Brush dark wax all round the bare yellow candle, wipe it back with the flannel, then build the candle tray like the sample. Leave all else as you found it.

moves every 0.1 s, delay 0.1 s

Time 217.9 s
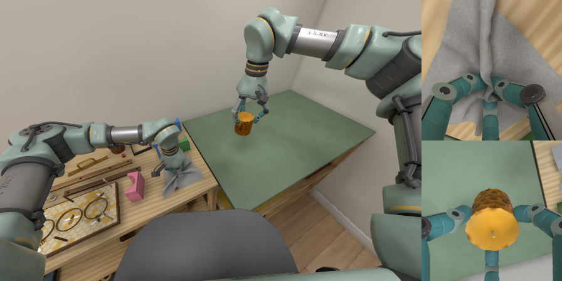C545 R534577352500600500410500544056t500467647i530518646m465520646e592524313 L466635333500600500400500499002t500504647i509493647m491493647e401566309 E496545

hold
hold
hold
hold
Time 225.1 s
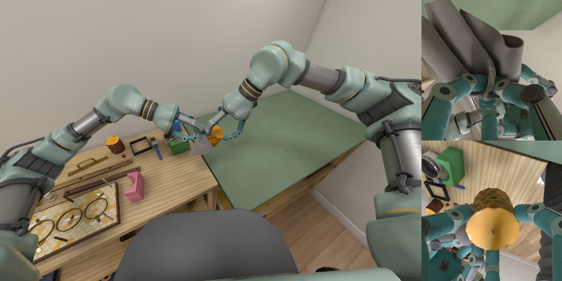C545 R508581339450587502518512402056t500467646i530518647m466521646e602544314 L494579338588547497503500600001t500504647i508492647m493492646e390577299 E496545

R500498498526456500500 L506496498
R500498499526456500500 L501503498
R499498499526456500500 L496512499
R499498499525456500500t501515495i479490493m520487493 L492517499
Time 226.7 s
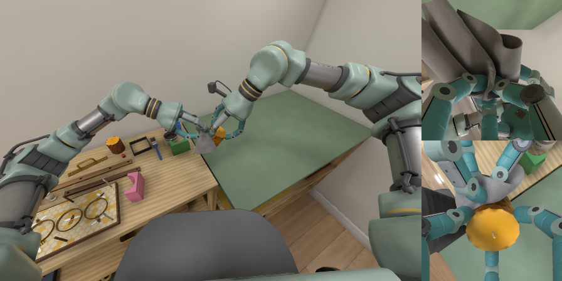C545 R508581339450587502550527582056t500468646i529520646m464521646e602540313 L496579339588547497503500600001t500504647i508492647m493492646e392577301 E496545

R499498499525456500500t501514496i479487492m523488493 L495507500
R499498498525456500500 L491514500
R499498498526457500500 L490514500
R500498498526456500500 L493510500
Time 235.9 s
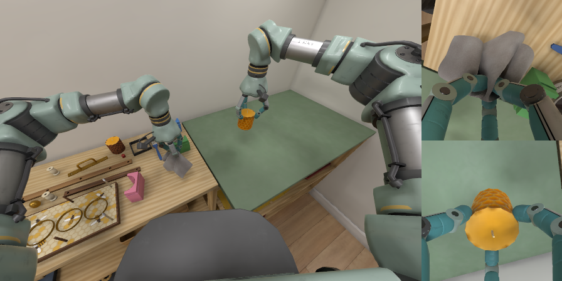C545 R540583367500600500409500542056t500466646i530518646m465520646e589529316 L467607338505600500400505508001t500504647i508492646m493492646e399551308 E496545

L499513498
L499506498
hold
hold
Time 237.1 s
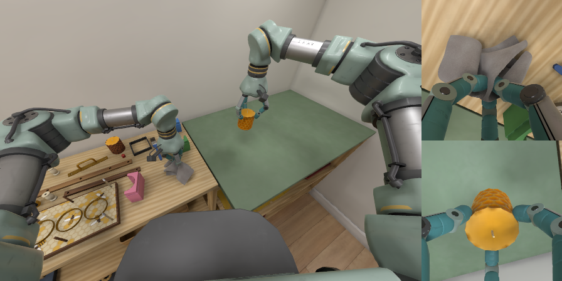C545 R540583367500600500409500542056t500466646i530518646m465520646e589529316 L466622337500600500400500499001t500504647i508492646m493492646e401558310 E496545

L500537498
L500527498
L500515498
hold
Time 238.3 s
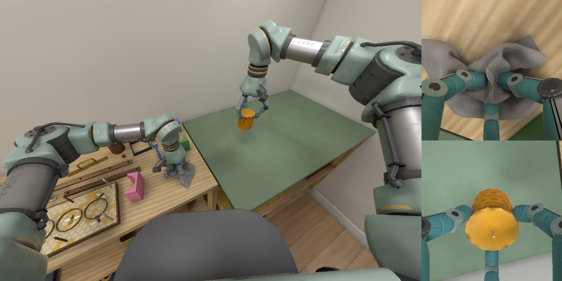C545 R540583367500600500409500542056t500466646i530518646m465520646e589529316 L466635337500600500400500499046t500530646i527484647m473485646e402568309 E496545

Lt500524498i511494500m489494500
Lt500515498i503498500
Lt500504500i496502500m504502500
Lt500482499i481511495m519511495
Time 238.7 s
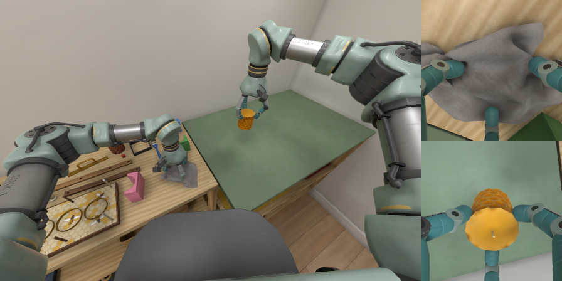C545 R540583367500600500409500542056t500466646i530518646m465520646e589529316 L466635337500600500400500499077t500555645i537479647m463479646e402568309 E496545

Lt500466495i468519487m532519487
Lt500462490i464521480m536521480
Lt500476493i478513489m522513489
Lt500492500i495503502m505503502
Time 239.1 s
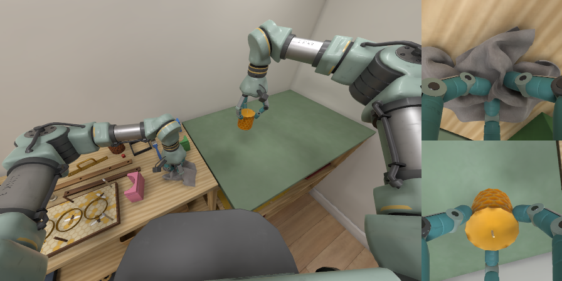C545 R540583367500600500409500542056t500466646i530518646m465520646e589529316 L466635337500600500400500499007t500518638i508498635m492498635e402568309 E496545

Lt500504505i500496506m500496506
Lt500505505i501495506m499495506
Lt500501504i499498504m501498504
Lt500491499i490505497m510505497
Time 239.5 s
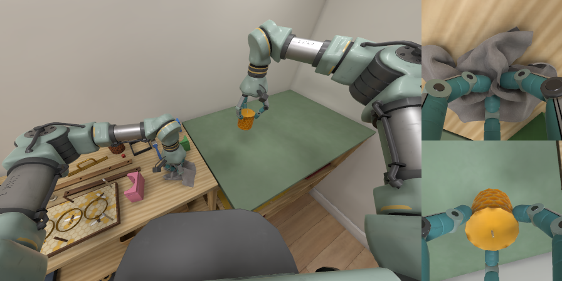C545 R540583367500600500409500542056t500466646i530518646m465520646e589529316 L466635337500600500400500499011t500519644i509495643m491495642e402568309 E496545

Lt500481491i479512485m521512485
Rt501515495i479490492 L500499499t500482491i478512485m522512485
L500498499t500492496i486506492m514506492
L500491499t500497499i491503496m509503496
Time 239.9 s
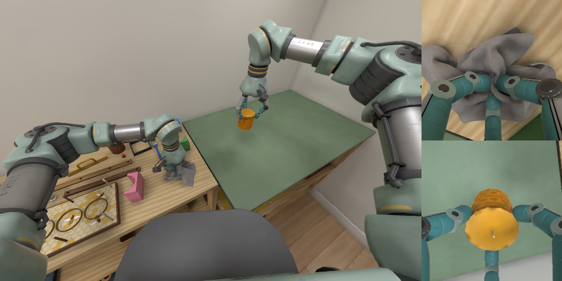C545 R540583367500600500409500542056t500466646i530518646m465520646e589529316 L466635337500600500400500499003t500512643i508498643m493498643e402568309 E496545

L500483499t500499500i494501498m506501498
L500471499t500501501i496500499m503500499
L500463499t500502501i498499500m502499500
L500464499i499498501m501498501
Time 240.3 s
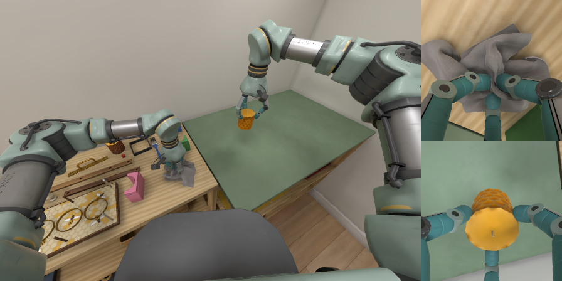C545 R540583367500600500409500542056t500466646i529518646m465520646e589529316 L466628337500600500400500499005t500514644i508497644m492497644e402563310 E496545

L500470499t500502501i500498501m500498501
L500481499t500502502m500498501
Li500499500
Li500499501m499499501
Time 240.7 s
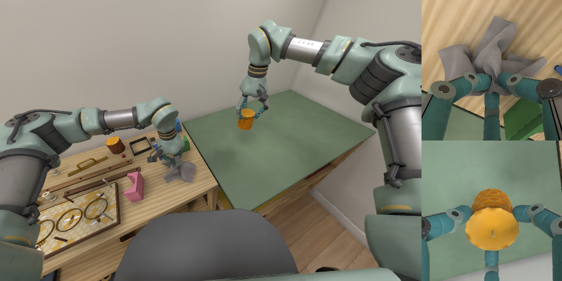C545 R540583367500600500409500542056t500466646i529518646m465520646e589529316 L466620337500600500400500499008t500516646i509495645m491495645e401559310 E496545

hold
hold
hold
R495501492500497500500 L491496502500501500500
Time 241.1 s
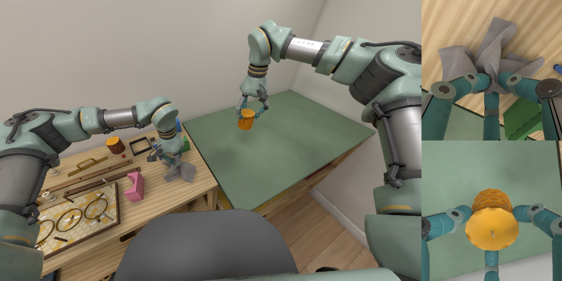C545 R540583367500600500409500542056t500466646i529518646m465520646e589529316 L466620337500600500400500499010t500517646i509494646m490494646e402558310 E496545

R488506484500494500500 L481493507t500502500i503498500m497498500
R478512472500488500500 L465487515500502500500t500505500i508495500m492495500
R469518461500482500500 L452483520500503500500t500506500i510494500m490494500
R460523451499477500500 L444479524500504500500i508495501m492496501
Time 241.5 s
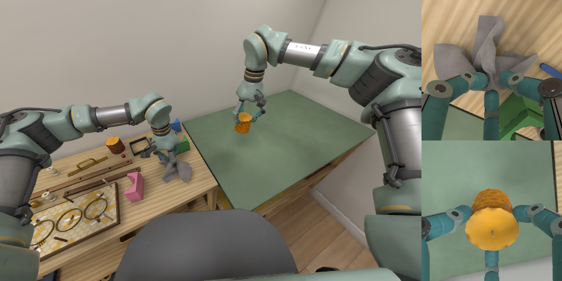C545 R534587360500600501405500532056t500466646i529518646m465520646e589531317 L457617342500600500400500501022t500521646i515491646m484491646e396555306 E496545

R455527444499474500500 L443479524500504500500
R455526444499475501500 L452482520500503500500t500501500
R460524449499477501500 L465487514500503500500i501500500
R470518460499482501500 L480492508
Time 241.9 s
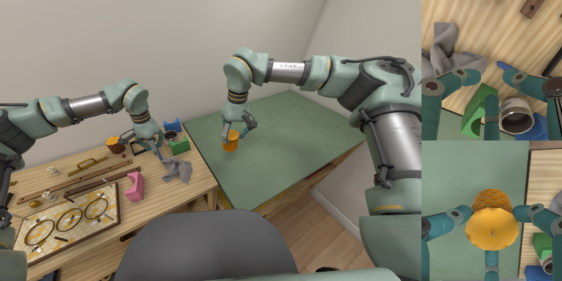C545 R519596343500600500400500504056t500466646i529518646m465520646e586536320 L441611349500600500400500505030t500523646i520488647m480489647e389550301 E496545

R479513472500487501500
R489506483500492500500
hold
hold
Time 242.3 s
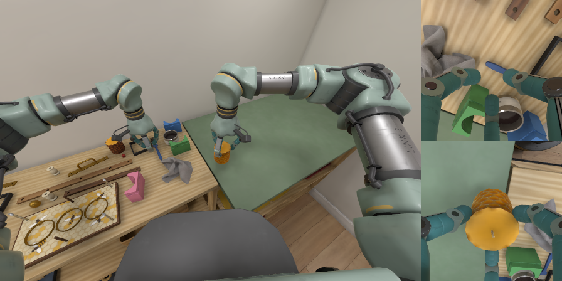C545 R514600336500600500400500492056t500466646i529518646m465520646e583538321 L438611350500600500400500506030t500523646i520488647m480489647e389550301 E496545

hold
hold
B500501504
B499506515
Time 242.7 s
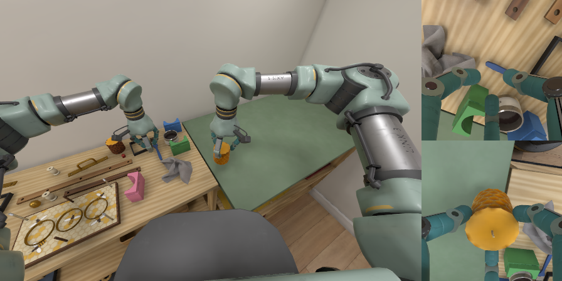C545 R513600336500600499400500491056t500466646i529518646m465520646e582538321 L438610350500600500400500506030t500523646i520488647m480489647e389550301 E496545

B497512531
B496518546
B495522558
B493526566
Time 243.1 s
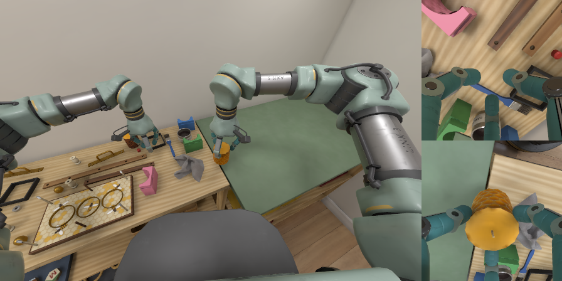C545 R513600336500600499400500491056t500466646i529518646m465520646e584538319 L438610350500600500400500506030t500523646i520488647m480489647e390550303 E496545

B493527569
B493526568
B494523563
B495520554
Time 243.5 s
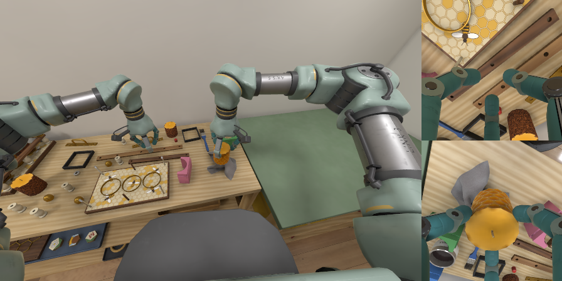C545 R514600336500600499400500492056t500466646i529518646m465520646e587538319 L439611350500600500400500506030t500523646i520488647m480489647e392550303 E496545

L503498499 B496516541
B497510525
B499504511
B501504511
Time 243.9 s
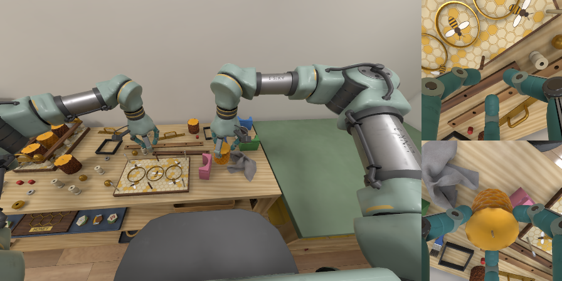C545 R514600336501600499400500492056t500466646i529518646m465520646e585538321 L439611351501600500400501506030t500523646i520488647m480489647e391550301 E496545

R503499500500500501500 B503509524
B503516540
B504521553
B504526563
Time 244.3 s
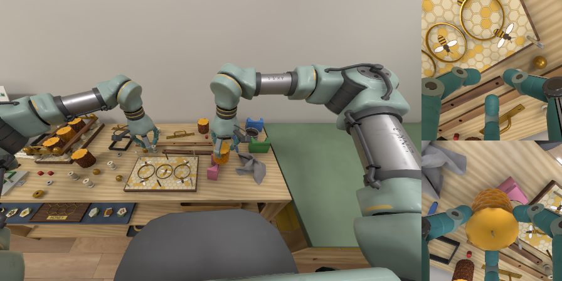C545 R512600336499600499400499492056t500466646i529518646m465520646e580538321 L437610350499600500400499506030t500523646i520488647m480489647e386550300 E496545

B505528568
B504528568
B504525564
B504522557
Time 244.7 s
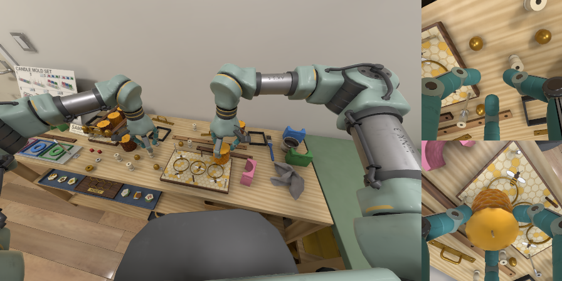C546 R514600336500600499400500492056t500466646i529518646m465520646e587538318 L439611350500600500400500506030t500523646i520488647m480489647e393550303 E496545

B503517546
B502512531
B501506514
hold
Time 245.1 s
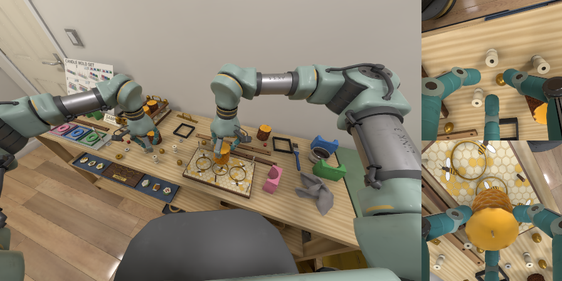C545 R514600336500600499400500492056t500466646i529518646m465520646e585538321 L439611350500600500400500506030t500523646i520488647m480489647e391550301 E496545

hold
hold
hold
hold
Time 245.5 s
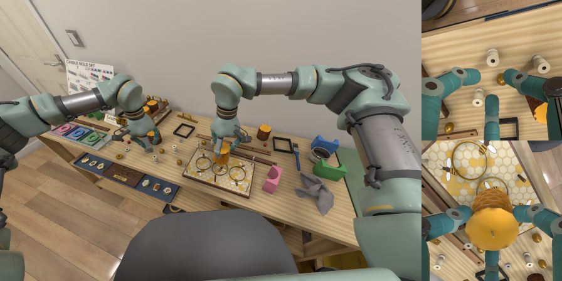C545 R513600336500600499400499491056t500466646i529518646m465520646e582538321 L438610350500600500400500506030t500523646i520488647m480489647e388550301 E496545

R499506499 L499506499
R500515499 L501513499
R501523499 L502525499
R501527499501500500500 L501534500
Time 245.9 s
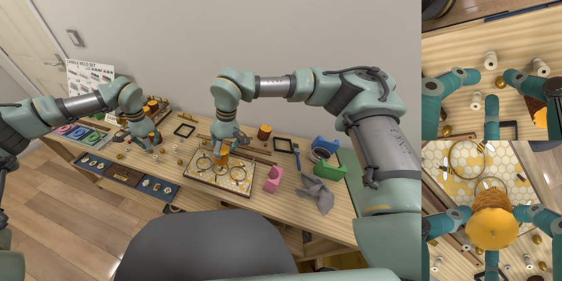C545 R513603336500600499400500492056t500466646i529518646m465520646e582539322 L438613351500600500400500506030t500523646i520488647m480489647e389551301 E496545

R500529498501500499500 L500539500
R499529498 L500538499
R499525498 L500531498
R500519499 L500523498
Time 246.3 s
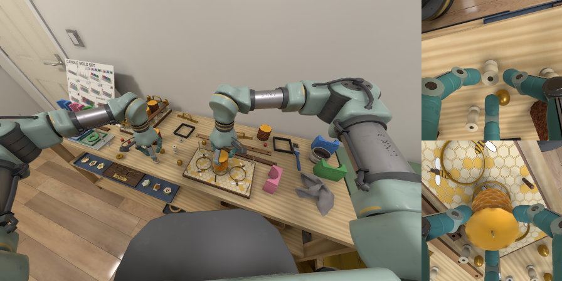C545 R513613336501600500400501491056t500466646i529518646m465520646e581545323 L438626351500600499400500506030t500523646i520488647m480489647e389558301 E496545

R500513499 L501513499
R501509499 L501505499501499500500
hold
R500502499
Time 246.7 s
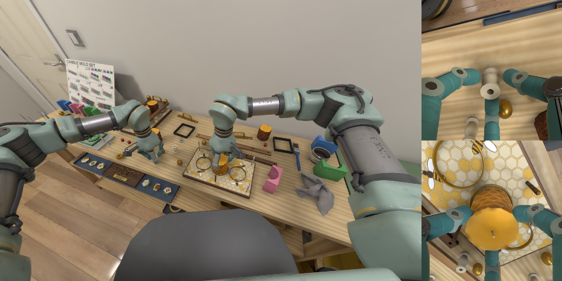C545 R513618336501600500400501492056t500466646i529518646m465520646e581549323 L438631351500600500400500506030t500523646i520488647m480489647e389562301 E496545

L500499499
hold
hold
hold
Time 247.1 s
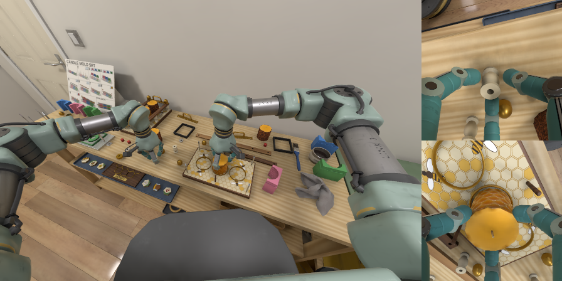C545 R513618336501600500400501492056t500466646i529518646m465520646e581550323 L438631351500600500400500505030t500523646i520488647m480489647e389562301 E496545

Lt500496500i496502500m504502500
Li495503500m505502500
Lt500496500m505503500
Lt500496500i495503500m505503500
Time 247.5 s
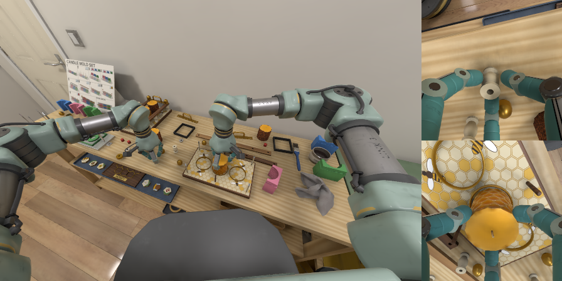C545 R513618336501600500400501492056t500466646i529518646m465520646e581550323 L438631351500600500400500505023t500520646i517490647m483490647e389562301 E496545

Lt500496500i495503500m505503500
Lt500498500i499500499m501500499
Lt500496498i493504496m507504496
Lt500491495i487507492m513507492
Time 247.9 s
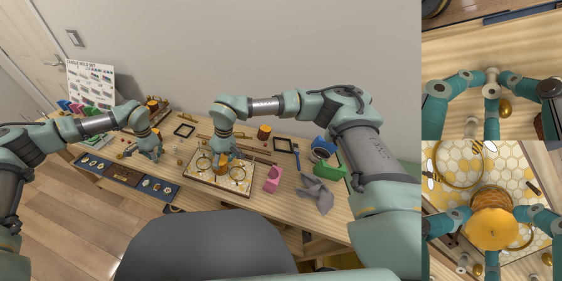C545 R513618336501600500400501492056t500466646i529518646m465520646e581550323 L438631351500600500400500505018t500517647i514492647m486492647e389562301 E496545

Lt500488494i483510490m517510490
hold
Li484509491
hold
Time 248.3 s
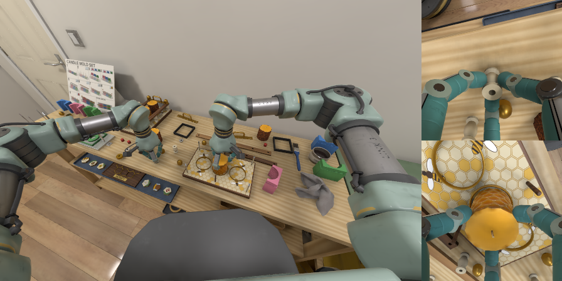C545 R513618336501600500400501492056t500466646i529518646m465520646e581550323 L438631351500600500400500505016t500516646i513493646m486492646e389562301 E496545

hold
Rt501508498i489495497m511494497 L501490499
Rt500501500i499500500m501500500 L501481499
Rt500499500i501501500m499501500 L502466499
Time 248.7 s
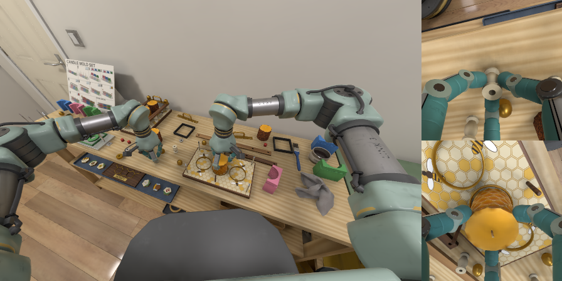C545 R513618336501600500400501492057t500466646i530518646m465520646e581550323 L438630351500600500400500505016t500516646i513493646m486492646e389562301 E496545

R500499499t500498500i502501500m498502500 L507455499
R500492499t500497500i503502500m497502500 L523451500
R502483500t500491500i508505500m494504500 L542454500
R508471505t500488499i508505500 L559463501499499500500
